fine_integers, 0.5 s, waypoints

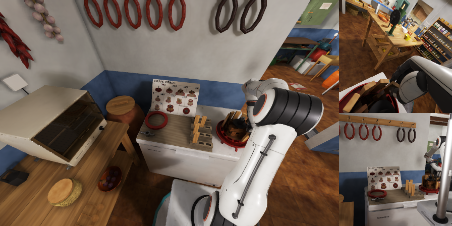R 531 -255 1027, 0 -1 -100, -87 -49 1, 8, tips 21 51 175, 34 80 177, 9 81 177, -15 61 80, -31 60 72. Base. Head 12 46. Camera 20 172 1637, 68 14 -72, 20 -98 0
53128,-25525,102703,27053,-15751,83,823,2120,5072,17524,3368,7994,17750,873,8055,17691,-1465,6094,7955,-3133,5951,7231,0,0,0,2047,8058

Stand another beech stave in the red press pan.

53130,-25551,102512,27054,-15760,48,1369,2086,4752,17512,3384,8234,17786,909,8295,17702,-1458,6105,7924,-3027,5957,7258,2,-1,0,2036,8056
